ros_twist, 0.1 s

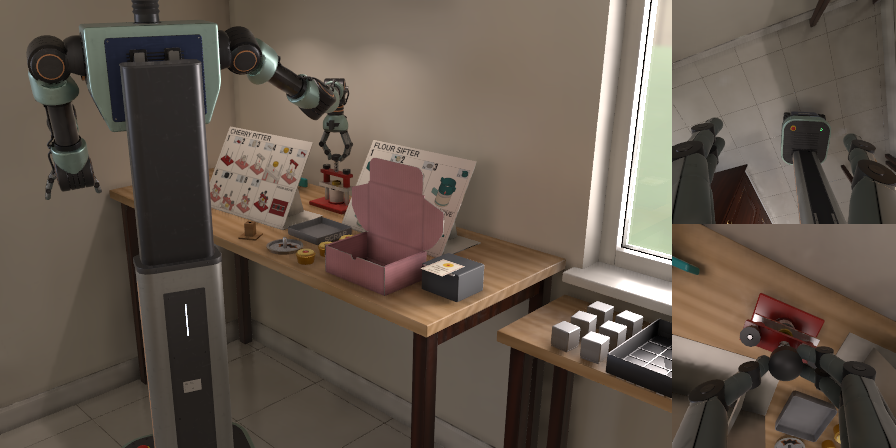R 456 -662 185, 0 -1 -100, -68 -74 1, 27, tips 0 -22 145, 12 22 146, -12 22 146. L 472 211 159, 0 0 -100, 0 -100 0, 126, tips 0 75 145, 12 -74 147, -12 -74 147. Base. Camera -1878 270 796, 88 -35 -32, -37 -93 -1

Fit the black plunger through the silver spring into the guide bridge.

right_twist: {linear: {x: -0.001, y: 0.000, z: -0.003}, angular: {x: 0.00, y: 0.00, z: 0.00}}
right_gripper: {position: 0.012}
right_thumb: {thumb_x: 0.000, thumb_y: 0.000, thumb_z: 0.000}
right_index: {index_x: 0.000, index_y: 0.000, index_z: 0.000}
right_middle: {middle_x: 0.000, middle_y: 0.000, middle_z: 0.000}
left_twist: {linear: {x: 0.000, y: 0.000, z: 0.000}, angular: {x: 0.00, y: 0.00, z: 0.00}}
left_gripper: {position: 0.126}
left_thumb: {thumb_x: 0.000, thumb_y: 0.000, thumb_z: 0.000}
left_index: {index_x: 0.000, index_y: 0.000, index_z: 0.000}
left_middle: {middle_x: 0.000, middle_y: 0.000, middle_z: 0.000}
cmd_vel: {linear: {x: 0.000, y: 0.000}, angular: {z: 0.00}}
